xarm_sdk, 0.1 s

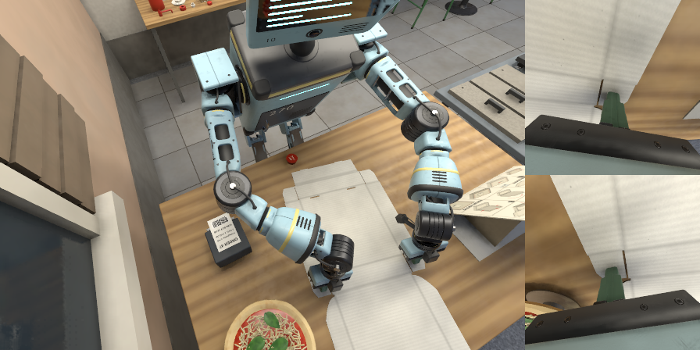R 670 -158 17, 23 -16 -96, 14 98 -13, 0. L 710 155 18, 27 9 -96, 13 98 13, 0. Base. Camera 690 -329 835, -49 16 -86, 37 93 -4
right.set_servo_cartesian([670.1, -157.6, 17.4, -172.5, 14.4, 173.9])
right.set_gripper_position(0)
left.set_servo_cartesian([710.3, 154.8, 17.5, 172.1, 14.8, 170.4])
left.set_gripper_position(0)
base.move(0.0, 0.0, 0.0)

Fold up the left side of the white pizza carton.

right.set_servo_cartesian([680.4, -164.8, 13.3, -172.5, 14.4, 178.4])
right.set_gripper_position(2)
left.set_servo_cartesian([693.6, 152.3, 13.2, 172.3, 14.3, 175.0])
base.move(0.1, 0.0, 0.0)
